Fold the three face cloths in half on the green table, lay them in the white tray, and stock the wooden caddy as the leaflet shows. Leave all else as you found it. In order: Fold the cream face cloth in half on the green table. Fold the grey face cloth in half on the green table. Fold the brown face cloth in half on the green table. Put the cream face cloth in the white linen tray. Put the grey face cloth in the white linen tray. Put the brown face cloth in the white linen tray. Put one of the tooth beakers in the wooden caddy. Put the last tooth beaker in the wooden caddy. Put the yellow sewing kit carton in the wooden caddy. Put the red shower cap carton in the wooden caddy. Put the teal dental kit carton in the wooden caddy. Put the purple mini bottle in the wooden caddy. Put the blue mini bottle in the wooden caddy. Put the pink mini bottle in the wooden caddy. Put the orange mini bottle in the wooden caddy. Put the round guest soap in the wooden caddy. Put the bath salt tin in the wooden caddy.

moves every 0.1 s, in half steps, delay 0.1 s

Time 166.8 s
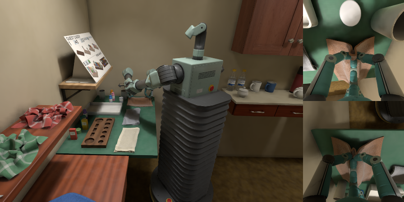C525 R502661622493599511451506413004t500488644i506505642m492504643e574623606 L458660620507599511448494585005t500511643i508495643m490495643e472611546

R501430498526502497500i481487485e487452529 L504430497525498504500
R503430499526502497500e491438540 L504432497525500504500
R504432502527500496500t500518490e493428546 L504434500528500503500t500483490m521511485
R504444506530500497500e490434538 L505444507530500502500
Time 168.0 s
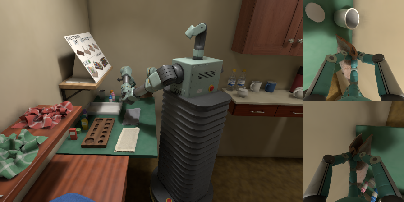C525 R502640631492576565449553432003t500487645i506504642m492503643e571608616 L458639629508576565446449567005t500512644i507495643m490496643e467623529

R504500533541498507500i480488485 L501500534540500496500
R505500530536498505500 L501500530536500496500
R504500522528498503500t500520488i480488485 L502500523528500498500
R504506513519500503500 L502506514519498498500e527524500
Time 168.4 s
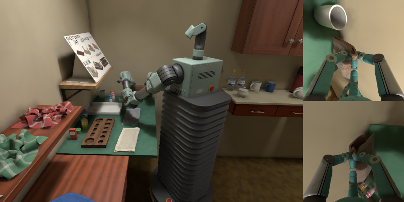C525 R502639638489557581447566447003t500487645i506504642m492503643e573610616 L458639635510558581445436553004t500512644i507496642m490496643e473631526

R504514506514500503500 L502516505514498498500e525522499
R504528502513500502500 L503528504513500497500
R504536500514500503500 L502536501514500498500
R504542496514500503500 L504540497514500498500
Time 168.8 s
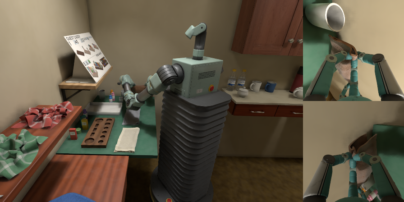C525 R502642639489551585447569451003t500487645i506504642m492503643e573611615 L458642636510552585444433548004t500512644i507496642m490496643e476634525

R503540490513500502500 L503540490513500500500
R504536479511500501500 L504536479512500499500
R504534470508500502500 L504534470509500500500
R505532467508500502500 L504530466509498500500
